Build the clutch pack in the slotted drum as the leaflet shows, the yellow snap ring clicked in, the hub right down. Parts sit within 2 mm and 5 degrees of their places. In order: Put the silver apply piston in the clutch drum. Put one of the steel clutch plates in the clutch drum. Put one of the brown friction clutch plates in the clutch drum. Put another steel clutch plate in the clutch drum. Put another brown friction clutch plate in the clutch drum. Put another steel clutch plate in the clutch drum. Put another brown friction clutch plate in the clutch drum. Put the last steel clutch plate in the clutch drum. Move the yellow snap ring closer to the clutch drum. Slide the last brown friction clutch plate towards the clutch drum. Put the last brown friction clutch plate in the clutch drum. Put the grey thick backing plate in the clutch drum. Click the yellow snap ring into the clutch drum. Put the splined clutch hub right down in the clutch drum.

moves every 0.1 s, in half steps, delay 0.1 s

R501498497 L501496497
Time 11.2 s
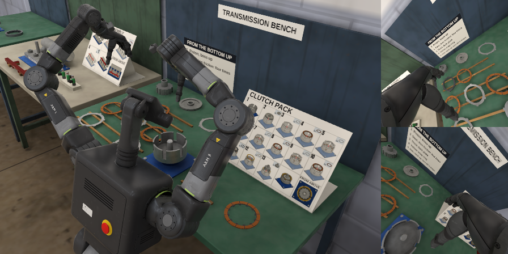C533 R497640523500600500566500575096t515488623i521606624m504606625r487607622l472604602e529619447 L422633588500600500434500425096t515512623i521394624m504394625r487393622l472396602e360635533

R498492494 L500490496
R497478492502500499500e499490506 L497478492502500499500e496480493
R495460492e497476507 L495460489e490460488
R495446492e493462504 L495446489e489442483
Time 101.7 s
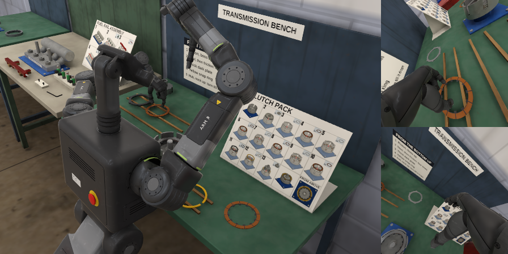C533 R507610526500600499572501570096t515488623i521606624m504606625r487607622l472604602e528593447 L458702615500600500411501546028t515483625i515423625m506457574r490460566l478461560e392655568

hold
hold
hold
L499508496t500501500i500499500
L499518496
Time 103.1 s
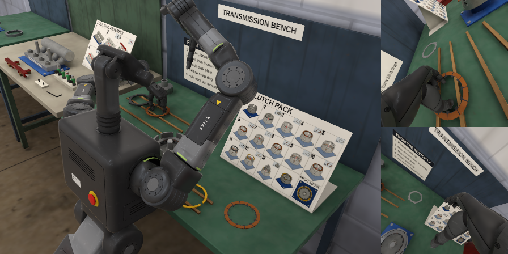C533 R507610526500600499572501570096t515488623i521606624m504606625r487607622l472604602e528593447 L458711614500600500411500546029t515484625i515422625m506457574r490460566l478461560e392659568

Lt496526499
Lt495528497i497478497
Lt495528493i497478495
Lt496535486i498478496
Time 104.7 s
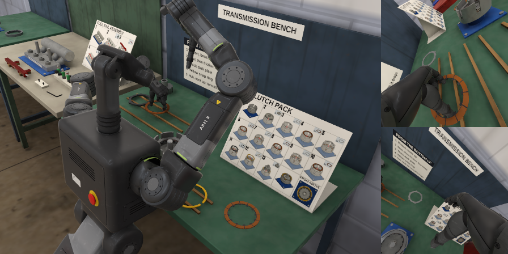C533 R507610526500600499572501570096t515488623i521606624m504606625r487607622l472604602e528593447 L461701601500600501415500553048t506504624i515423627m505460564r490462559l479462554e384655567

L520460391500516500500
L522460390499516498500
L522460390497516500500
L522460390497518500500
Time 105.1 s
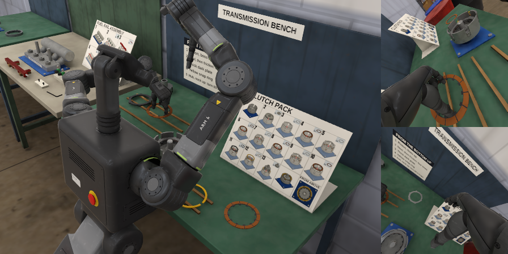C533 R507610526500600499572501570096t515488623i521606624m504606625r487607622l472604602e528593447 L465693579500600501422500562048t506504624i515423627m505460564r490462559l479462554e379653565

L522460390498518501500
L525460391500516500500e511488504
L525462391499516498500e516486505
L524468389499516498500e522488506
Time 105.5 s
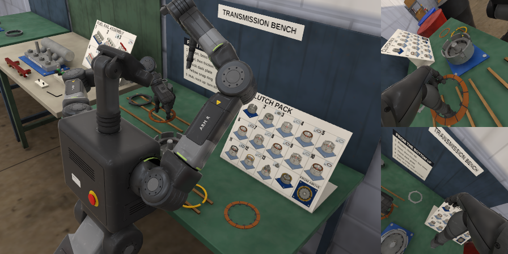C533 R507610526500600499572501570096t515488623i521606624m504606625r487607622l472604602e528593447 L470686557500600501430500571048t506504624i515423627m505460564r490462559l479462554e381651566

L521472386498518501500e532492509
L523480385498518501500e538494511
L524486386499516498500e546496510
L522492393499514498500e552498508
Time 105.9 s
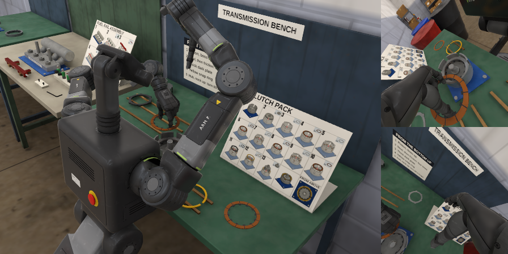C533 R507610526500600499572501570096t515488623i521606624m504606625r487607622l472604602e528593447 L475682534500600500439500579048t506504624i515423627m505460564r490462559l479462554e389649568

L519494400499514498500e553496507
L516498415500512500500e552496506
L512504433500510500500e541498504
L509510458
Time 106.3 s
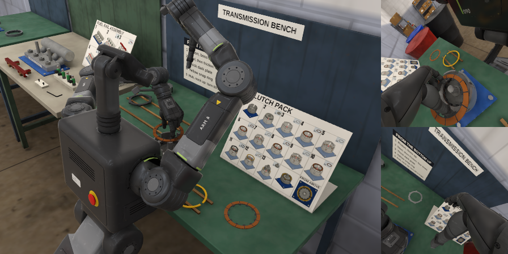C533 R507610526500600499572501570096t515488623i521606624m504606625r487607622l472604602e528593447 L478682517500600500446500584048t506504624i515423627m505460564r490462559l479462554e399648570

L504512479
L501506492499502498500
hold
hold
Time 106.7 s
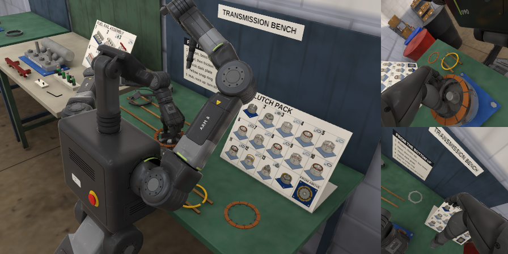C533 R506610526500600499572501570096t515488623i521606624m504606625r487607622l472604602e528593447 L479684515501600500447501585048t506504624i515423627m505460564r490462559l479462554e401649570

L500498497
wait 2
L502502499497498500500
L502506499494498499500
L503512500492498499500
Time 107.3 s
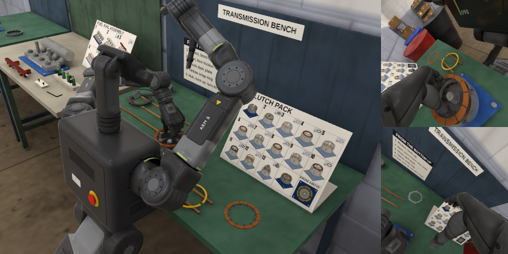C533 R507610526500600499572501570096t515488623i521606624m504606625r487607622l472604602e528593447 L479684515501600498447502585048t506504624i515423627m505460564r490462559l479462554e400650570

L503514500492498499500
L502516499
L500514497499500498500
L500516497
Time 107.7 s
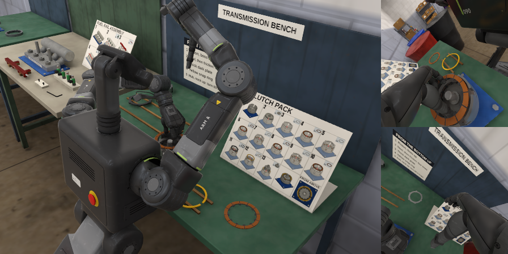C533 R507610526500600499572501570096t515488623i521606624m504606625r487607622l472604602e528593447 L480688515502600494446506584048t506504624i515423627m505460564r490462559l479462554e399653569

L500518497
L500520497
L500518497
L500510497
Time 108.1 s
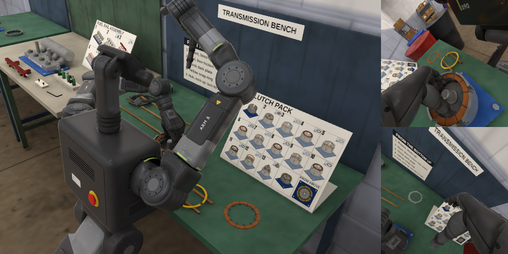C533 R507610526500600499572501570096t515488623i521606624m504606625r487607622l472604602e528593447 L480692515502600494446507584048t506504624i515423627m505460564r490462559l479462554e398655569

hold
L499504498
hold
Lt509501501i500505499m501497510r500498507l500499506
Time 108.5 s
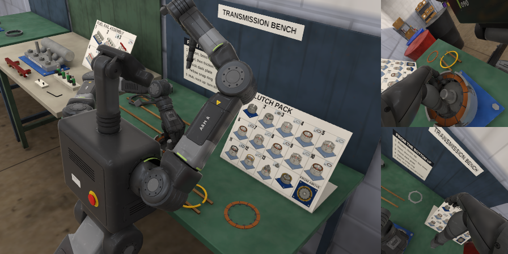C533 R507610526500600499572501570096t515488623i521606624m504606625r487607622l472604602e528593447 L480692515502600495446506584048t506505624i515424627m505460564r490462559l479462554e398655569

Lt509495501
Lt509491500r500498506
hold
Lt506488501
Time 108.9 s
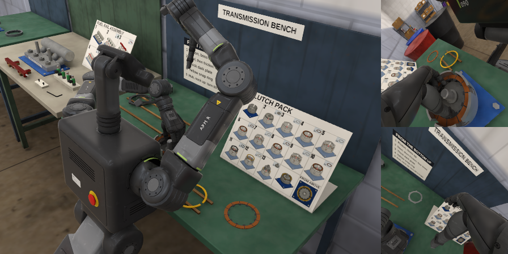C533 R507610526500600499572501570096t515488623i521606624m504606625r487607622l472604602e528593447 L480693515502600495446505584041t514498624i515428626m506457574r490460566l479461560e399655569

Lt501490500
Lt500488500
Lt500489500
Lt500489500
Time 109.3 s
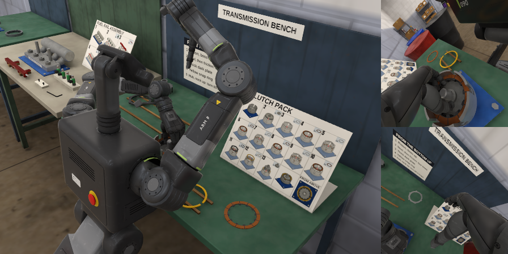C533 R507610526500600499572501570096t515488623i521606624m504606625r487607622l472604602e528593447 L480693515502600494446506584029t515486624i515428626m506457574r490460566l479461560e398655569

Lt501483497i502518495m500500499r500500499l500500499
Lt500499500i500501500m500499500r500499500l501500500
Lt501486497i501513497m500500499r500500499l500500499
Lt500498500i499490502m500500501r500500501l501500500
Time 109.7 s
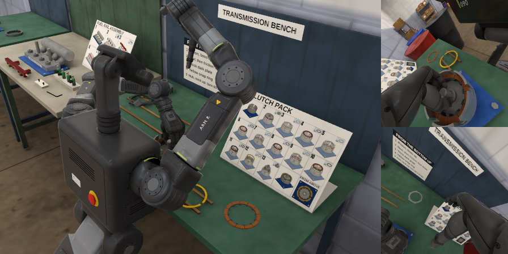C533 R506610526500600499572501570096t515488623i521606624m504606625r487607622l472604602e528593447 L480693515502600494446507584019t515480624i516435624m506456574r490460566l479461559e398655569

L501486494501500502500i499493501
L502472493504500502500t499498501
L502454493507500502500t499496500
L501444494510500503500e517462502
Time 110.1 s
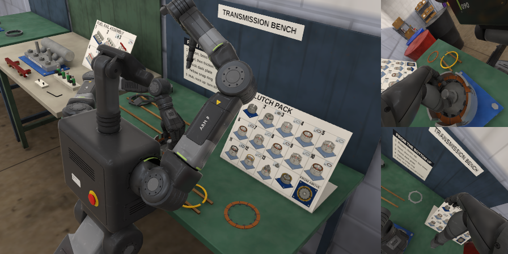C533 R507610526500600499572501570096t515488623i521606624m504606625r487607622l472604602e528593447 L480688515501600496446504584024t515482625i515429625m506457574r490460566l479461559e400653570

L500450497t500494499
L500466497506500501500t500498500
L500482497t501501500
Lt500502500
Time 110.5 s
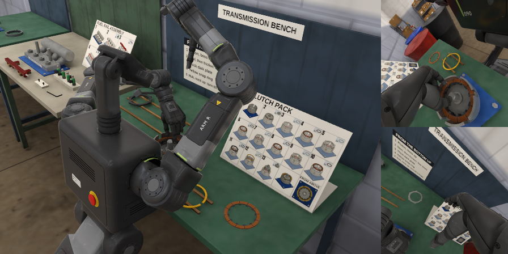C533 R507610526500600499572501570096t515488623i521606624m504606625r487607622l472604602e528593447 L480681515500600500446500584019t515477624i515429625m506457574r490460566l479461559e402648570

hold
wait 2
Lt500504501i500495501
Lt500514502i499484502
Lt500525501i500473500
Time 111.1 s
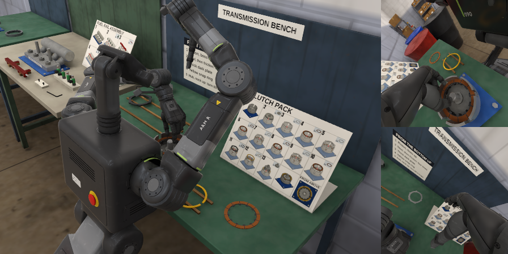C533 R507610526500600499572501570096t515488623i521606624m504606625r487607622l472604602e528593447 L480681515500600500446500584024t515480625i515426626m506457574r490460566l479461559e402648570

Lt500528498i500472497
Lt501521496
hold
hold
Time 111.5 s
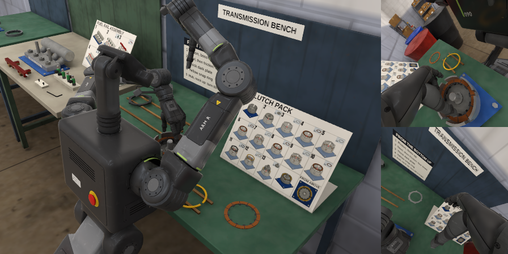C533 R507610526500600499572501570096t515488623i521606624m504606625r487607622l472604602e528593447 L480681515500600500446500584068t515510624i515396624m506457574r490460566l479461559e402648570

Lt500502500
hold
hold
hold
L503498508501498502500t499492502i500502501
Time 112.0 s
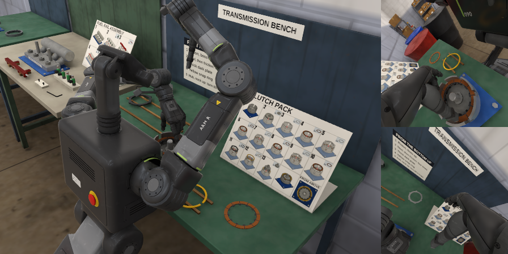C533 R507610526500600499572501570096t515488623i521606624m504606625r487607622l472604602e528593447 L480681515500600500446500584072t515513623i515395624m506457574r490460566l479461559e402648570

L509500521501494502500t500486502i500508502
L520502543500488500500t500485500i500511501
L527502562500482500500t500488497i500512501
L535502582500478500500t500491491i500511494
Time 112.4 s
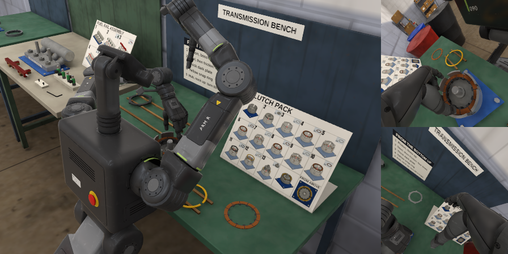C533 R507610526500600499572501570096t515488623i521606624m504606625r487607622l472604602e528593447 L483682523500600500440500580050t515496624i515406625m506457574r490460566l479461559e401649570

L541502594500474500500t500488484i500512488e497498500
L543506600500472500500t501491486i501512483
L543510600502472499500t501490490i501510487
L540520595503474500500t501489496i501510494
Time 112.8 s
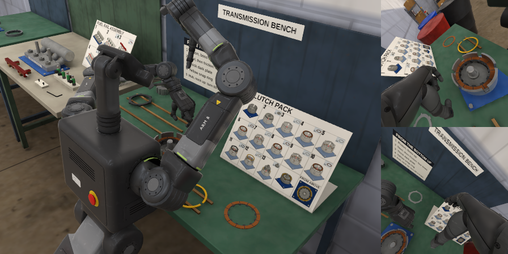C533 R507610526500600499572501570096t515488623i521606624m504606625r487607622l472604602e528593447 L492683544500600499426500567029t516484608i516423609m506457574r490460566l479461559e401649570

L541526594503474500500t500495500i499500500
L541532594502472499500t500493498i501507498m500500498r500500498l500500499e520508500
L541534594502472499500t500503499i501503499m500499500r500500499l499500500e524510499
L539536594502472499500t501500499i501506499r499500500e530510500
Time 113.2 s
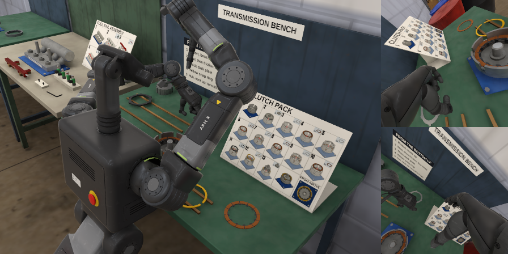C533 R507610526500600499572501570096t515488623i521606624m504606625r487607622l472604602e528593447 L500690564499600499414500552018t516476606i517430607m506457573r490460565l479461559e405651570

L540536593502474499500t500501501i500502501m500500501r500500501l500500501e536514498
L540536593503474500500e542514496
L540532585503474500500t500498499i500503499e546510495
L532536571502478499500t501487496i502512495m500500497r500499498l501500498e545510496
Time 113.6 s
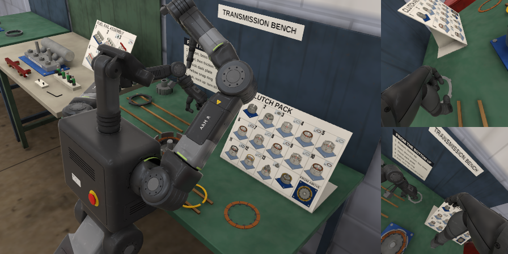C533 R507610526500600499572501570096t515488623i521606624m504606625r487607622l472604602e528593447 L508698583499600499406499535018t516477607i517432608m506457574r490460566l479461560e414654569

L524532552502484499500t501498500i500499500m499500500r500499500l501500500e534512495
L513528528502490499500i499496501m500500501r500500501
L506520511t500505502m500500502r500500501l500500501
L501508502
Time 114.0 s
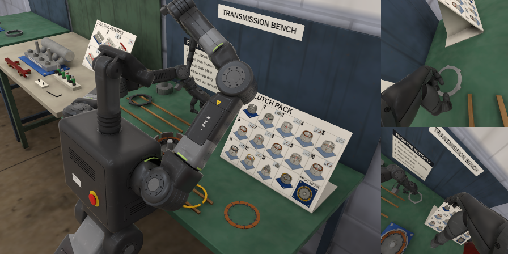C533 R507610526500600499572501570096t515488623i521606624m504606625r487607622l472604602e528593447 L511704591499600499404500527015t517474606i517432607m506457574r490460566l479461560e419656568

hold
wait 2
L500498497
L500504497
L500514497
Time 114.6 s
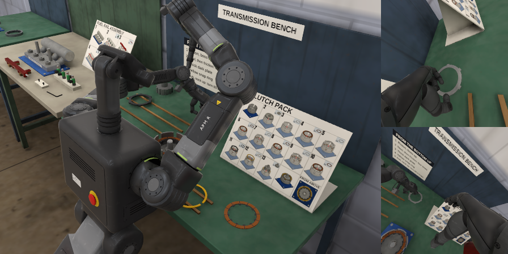C533 R507610526500600499572501570096t515488623i521606624m504606625r487607622l472604602e528593447 L511704591500600500404500527016t517475607i517431607m506457574r490459566l479461560e419657568

L502528499
L502542499
L502544499
L500534497
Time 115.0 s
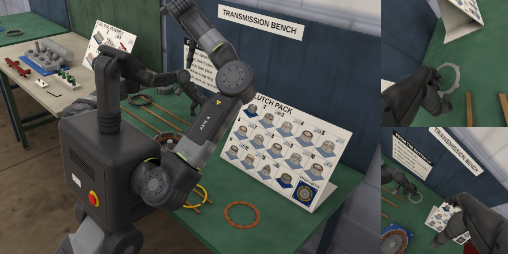C533 R507610526500600499572501570096t515488623i521606624m504606625r487607622l472604602e528593447 L511712591500600500404500527016t517475607i517431607m506457574r490459566l479461560e420661568

L500516497
hold
hold
hold
